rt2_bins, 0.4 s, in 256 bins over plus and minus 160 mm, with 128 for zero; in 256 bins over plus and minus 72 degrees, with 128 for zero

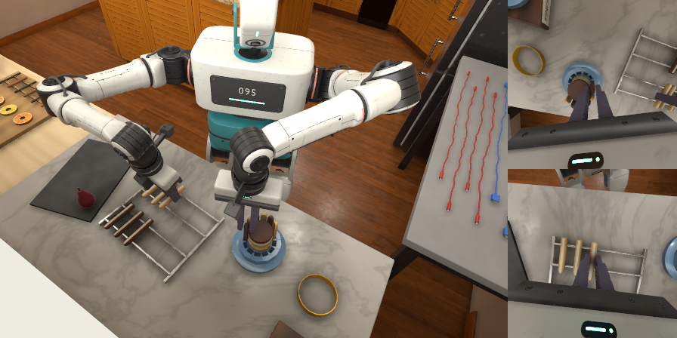R 381 -163 923, -18 10 -98, 46 89 0, 14. L 473 58 993, 0 0 -100, -3 -100 0, 17. Base. Camera 812 98 1618, -63 -6 -77, -15 99 5

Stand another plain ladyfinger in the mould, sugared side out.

0 133 137 166 127 134 71 235 128 127 146 128 128 128 222 128 128 128
